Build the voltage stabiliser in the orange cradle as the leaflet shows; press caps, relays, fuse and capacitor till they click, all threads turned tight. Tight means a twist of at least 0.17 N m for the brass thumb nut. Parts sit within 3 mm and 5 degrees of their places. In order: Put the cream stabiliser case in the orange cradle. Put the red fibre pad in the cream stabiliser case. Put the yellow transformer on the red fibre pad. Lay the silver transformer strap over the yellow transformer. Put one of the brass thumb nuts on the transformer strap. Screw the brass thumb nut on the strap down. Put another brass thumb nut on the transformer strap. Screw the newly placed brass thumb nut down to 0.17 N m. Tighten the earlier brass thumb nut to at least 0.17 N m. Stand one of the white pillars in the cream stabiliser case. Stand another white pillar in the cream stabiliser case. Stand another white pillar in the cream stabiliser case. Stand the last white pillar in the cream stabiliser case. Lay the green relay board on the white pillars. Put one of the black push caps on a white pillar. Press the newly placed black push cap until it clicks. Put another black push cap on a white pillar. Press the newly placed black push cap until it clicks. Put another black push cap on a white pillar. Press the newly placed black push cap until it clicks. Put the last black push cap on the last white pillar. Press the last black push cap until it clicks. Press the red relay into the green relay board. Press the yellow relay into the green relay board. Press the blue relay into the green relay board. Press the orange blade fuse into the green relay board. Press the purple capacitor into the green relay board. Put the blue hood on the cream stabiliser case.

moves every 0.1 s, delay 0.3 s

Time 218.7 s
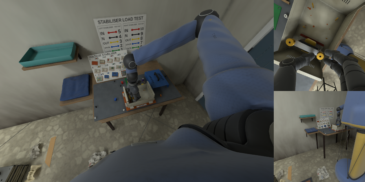C553 R491671361500600500571500430029t500474676i515525678m485525678e585543387 E483553

R500499497500451500500
R500499497500451500500e499494499
R500499497500451500500
R500499498500451500500e500495499
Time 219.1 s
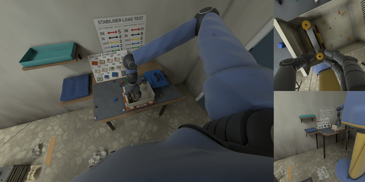C553 R491671361500600500600500494029t500474676i515525678m485525678e583540387 E483553

R499500498500451500500t500498501
R499501498500451500500t500499500e501494500
R500500498499451500500
R501500498500452500500
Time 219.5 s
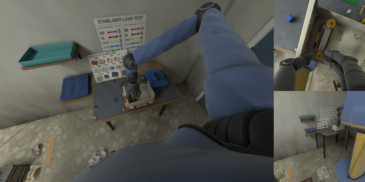C553 R491670360500600501579500562028t500474676i515525678m485525678e582536387 E483553

R500500498500452500500e502495500
R500500499500466500500
R499499500500484500500
hold
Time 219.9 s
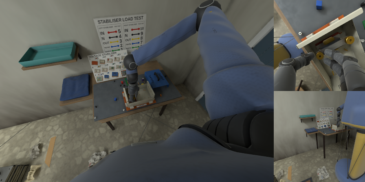C553 R492671360500600500519500598029t500473676i515525678m485525678e581535387 E483553

hold
Rt500501500i500498500m500499500
R500498498t500504500i500495500m500496500
R500498498500501500500i500495500
Rt500504500i500495500m500496500
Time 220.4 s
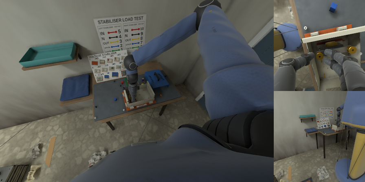C553 R491672360500600500496500600029t500473676i515525678m485525678e581534387 E483553

R499499499500502500500t500504500i500495500m500496500
R499499499500505500500t500504500i500495500m500496500
R499499499500510500500t500504500i500494500m500496500
R499499499500523500500t500499500i500499499m500495500e501503499
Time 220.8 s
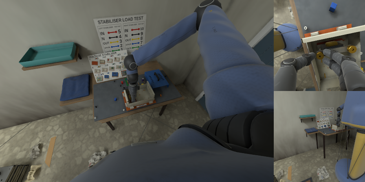C553 R492671360500600500497500600021t500477676i515520678m485521678e581534387 E483553

R498499499500538499500i500500499
R498499499500547499500m500495500
R498499499500549500500t500507497i500494498m500496498e507508500
R499499498501549500500t500516494i500488496m500489495
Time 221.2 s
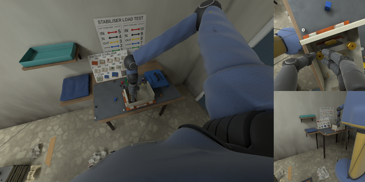C553 R491671360499600500514500599015t500479677i515516679m485517678e581534387 E483553

R498499498501549500500t500522491i500483494m500484493
R498499499500549500500m500484493
R499498500500549500500e507506499
R499498500500550500500
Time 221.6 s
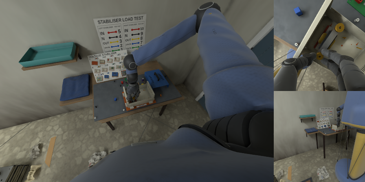C553 R491671360500600500575500566012t500480676i515515677m485515678e582537387 E483553

R499498500500550499500
R499498500500549499500e506507500
R499498500501548500500
R499498500501548500500
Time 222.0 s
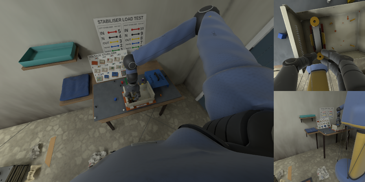C553 R491671360500600500600500500010t500482676i515514677m485515678e583540387 E483553

R500498500500549500500e506508498
R500498500500550500500
R500498500500549500500e506507498
R500498500500549500500
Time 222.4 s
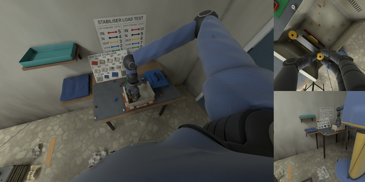C553 R491672361500600500575500434010t500482676i515514678m485515678e585544387 E483553

R500498499501549500500e506505499
R500498499501541500500
R499498499500522500500
R499498500500507500500t500518492i500484493
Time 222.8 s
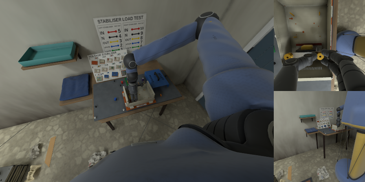C553 R491670361500600499512499401010t500482676i515514678m485515678e586545387 E483553

hold
hold
R499499499500500500500
hold
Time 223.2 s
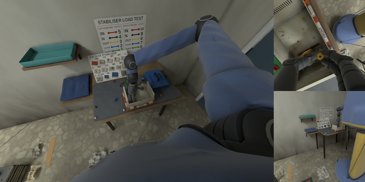C553 R492672361500600500473500404010t500482676i515515678m485515678e587548387 E483553

hold
hold
R499499499500500500500
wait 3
R499498499501499500500t500515494i500487495m500487495
R499498500501497500500t500506498i500495498m500495498
R499498500500493500500t500499500i500501500m500501500
R499498500500487500500t500498500i500502500m500502500
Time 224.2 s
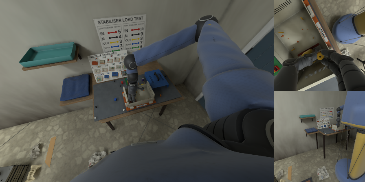C553 R492672361500600499472499404010t500482676i515514677m485515678e587548387 E483553

R499498499500475500500t500497500i500502500m500503500
R499498499500464500500t500496500i500502500m500504500e500493500
R499497499500456500500t500495500i500507499m500508499
R499497499501452500500i500508500m500507500
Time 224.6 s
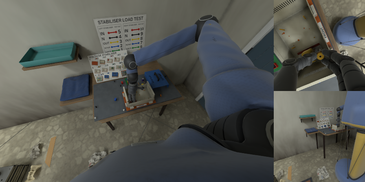C553 R492672361500600500482500402014t500480676i515518678m485517678e587548387 E483553

R499497498501451500500t500497501i500506500
R499497498500452500500i500502500m500501500e500492500
R499498497500451500500
R499498497500450500500i500499500
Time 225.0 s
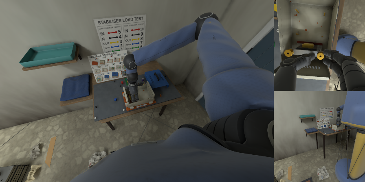C553 R491672361500600500542500409026t500475676i515524678m485524678e586545387 E483553

R499499497500450500500e501495500
R499498498500451500500
R500499498500451500500
R500499498500451500500e500495499
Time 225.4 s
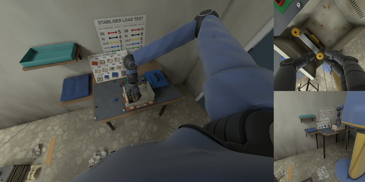C553 R491671361500600500591500459029t500474677i515526678m485525678e584543387 E483553

R500499497500452500500
R500500497500452500500e499495499
R500500498500451500500
R500500498500451500500e502494500
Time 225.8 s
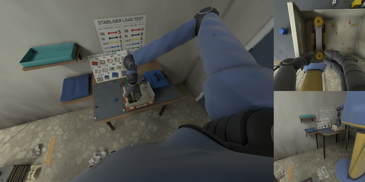C553 R491671361500600500595500530028t500474677i515525678m485525678e583539387 E483553

R500500498499451500500
R500500499500451500500
R500501499500457500500e499497499
R500499499500475500500
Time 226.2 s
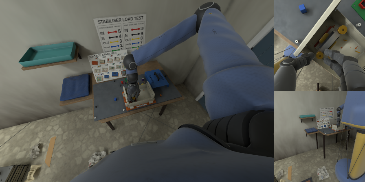C553 R492671360500600500552500585028t500474677i515525678m485525678e582536387 E483553

R499499499500491500500
R499498499
hold
R500499499500501500500t500506499i500495500m500496500
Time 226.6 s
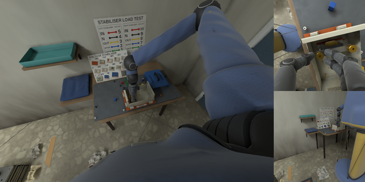C553 R492672360500600500498500600028t500474677i515525678m485525678e581534387 E483553

hold
R499499498500501500500t500505500i500495500m500496500
R499498498500501500500t500504500i500495500m500496500
R499498499500503500500t500499500i500495500m500496500
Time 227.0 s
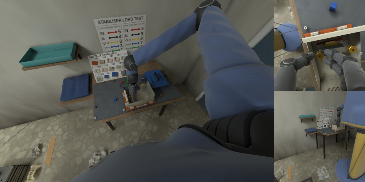C553 R492672360500600500496500600024t500477676i515523678m485523678e581534387 E483553

R499499499500507500500i500495500m500496500
R499499499500516500500i500501500m500496501
R499499499500531500500m500496500e502504499
R498499499500543499500i500502500m500495500
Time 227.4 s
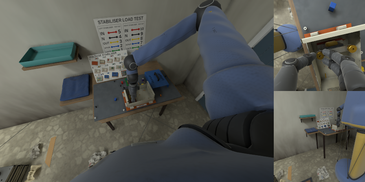C553 R492672360500600500500500600017t500479677i515518678m485519678e581534387 E483553

R498499499500548499500m500498500
R498498499500549500500t500507498i500493498m500494498
R498499499501549500500t500515495i500487496m500488495e505509500
R498499499501548500500t500520491i500483493m500483492
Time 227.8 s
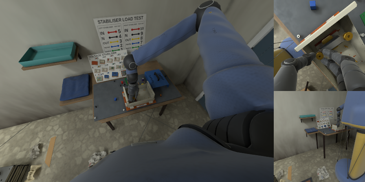C553 R491671360500600500547500588017t500478676i515519678m485516679e581535387 E483553

R498499500500549500500i500486494e503506499
R499499500500549500500t500519492i500485494m500483493
R499498500500549500500
R499498500500549500500
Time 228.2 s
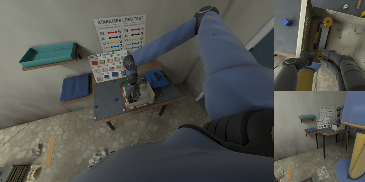C553 R491672360500600500594500535010t500482675i515515677m485514678e582539387 E483553

R499498500501549499500e503507500
R499498500501550499500
R499498500500549500500e507505499
R500498500500548500500
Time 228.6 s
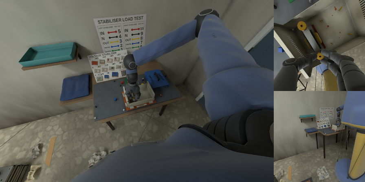C553 R491671361500600499594500465010t500482675i515515677m485514678e585542387 E483553

R500499500500549500500
R500498500501549500500e506507498
R500498500501549500500
R500498499500548499500
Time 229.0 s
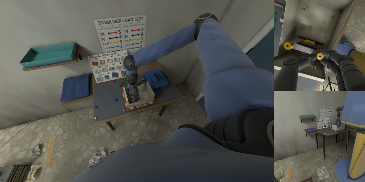C553 R491673361500600500547500412010t500482675i515515677m485514678e585546387 E483553

R500498499500533500500
R500498499500514500500e503500499
hold
hold
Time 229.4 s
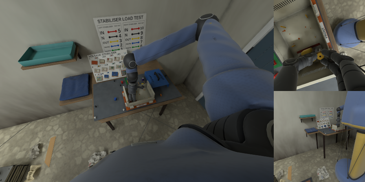C553 R491670361500600500479500402010t500482675i515515677m485514678e587547387 E483553

Rt500515494i500487495m500486495
R499499499500498500500t500506498i500494498m500494498
R499498499500493500500t500499500i500501500m500501500
R499498499501487500500t500498500i500502500m500502500
